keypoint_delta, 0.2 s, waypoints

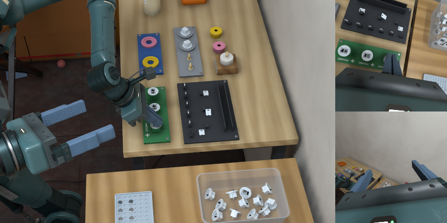R -139 666 579, 86 7 51, 50 -37 -78, 110. L -59 1095 946, 57 82 5, 9 0 -100, 2. Base. Camera 1946, -2 75 67, 100 3 0

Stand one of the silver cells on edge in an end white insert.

R500500499501501501501501500 L500500500500500503501500494 B500500500
